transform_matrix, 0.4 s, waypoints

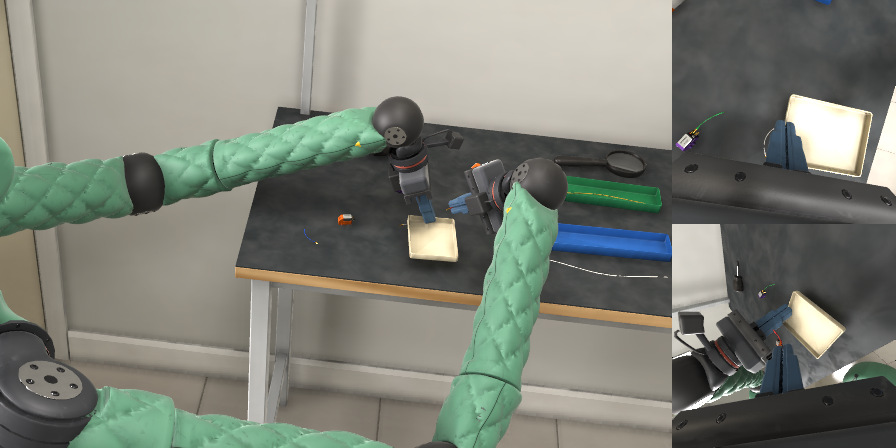R 925 -123 979, 2 75 -66, -1 -66 -75, 1. L 954 -33 890, 28 -23 -93, -64 -76 0, 0. Camera -265 -1127 2112, 53 59 -61, 77 -63 7
right matrix: 1.000 -0.015 0.015 0.925 -0.021 -0.657 0.753 -0.123 -0.001 -0.754 -0.657 0.979; gripper: 0.001
left matrix: 0.712 -0.644 0.280 0.954 -0.600 -0.765 -0.233 -0.033 0.364 -0.002 -0.931 0.890; gripper: 0.000

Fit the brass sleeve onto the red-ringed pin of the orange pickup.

right matrix: 1.000 -0.016 0.017 0.925 -0.023 -0.657 0.753 -0.123 -0.001 -0.753 -0.657 0.980; gripper: 0.000
left matrix: 0.711 -0.644 0.282 0.954 -0.602 -0.765 -0.230 -0.032 0.364 -0.006 -0.931 0.887
